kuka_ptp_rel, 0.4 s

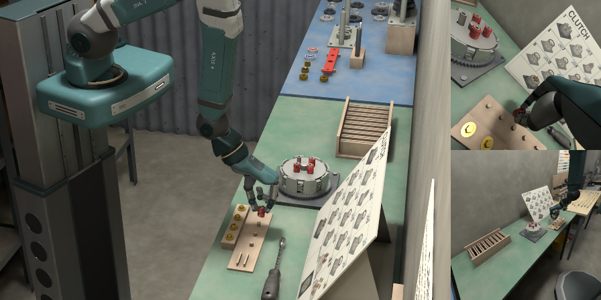R joints -13 52 135 -44 -8, 447 97 71, 3 -8 -100, 94 33 0, 4, tips 15 33 125, 15 61 126, 7 44 68. Torso joints 823. Base. Camera 1182 -1097 1041, -50 71 -50, 83 56 -2

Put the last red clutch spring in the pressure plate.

PTP_REL {A1 -13.14, A2 -6.40, A3 -1.73, A4 7.92, A5 0.22}
GRIP(0.0)
SET_middle({middle_x 0.1, middle_y 0.1, middle_z -3.2})
